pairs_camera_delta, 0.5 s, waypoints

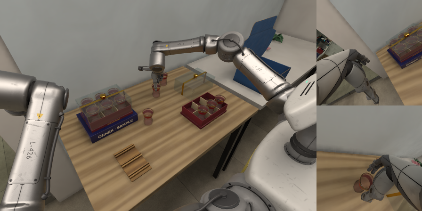R -13 -127 1072, -2 75 66, 11 -65 75, 71, tips 11 7 134, 26 94 135, 6 94 135, -11 43 71. L -364 64 564, -2 76 66, 66 50 -56, 104, tips 9 10 133, 25 -112 135, 6 -113 135, -11 -113 131. Base. Camera 700, 2 -75 -66

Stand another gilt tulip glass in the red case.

R: position x=+0 y=+13 z=+11 grip=-16 thumb thumb_x=+2 thumb_y=+7 thumb_z=+0 index index_x=+0 index_y=-10 index_z=+0 middle middle_x=+0 middle_y=-9 middle_z=+0 ring ring_x=+0 ring_y=+0 ring_z=+0 | L: position x=+0 y=+0 z=+0 rotation rx=+0.0 ry=+0.0 rz=+0.0 | base forward=+0 left=+0 turn_left=+0.0
